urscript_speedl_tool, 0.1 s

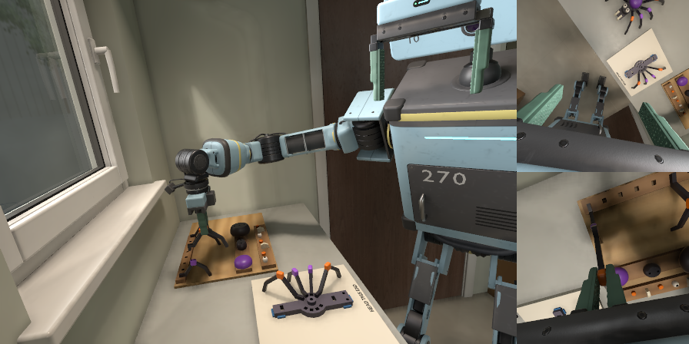R -202 361 735, 0 100 0, -3 0 100, 11. L 234 18 407, 0 100 0, -74 0 68, 110. Base. Camera 1290, -3 27 96, 99 12 0

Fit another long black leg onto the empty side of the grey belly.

speedl(in_tool([-0.244, -0.155, -0.011, 0.06, -0.02, 0.41]), a=5) # right
rq_move(241) # right
speedl(in_tool([0.000, 0.000, 0.000, 0.00, 0.00, 0.00]), a=5) # left
rq_move(0) # left
set_base([0.000, 0.000, 0.00])
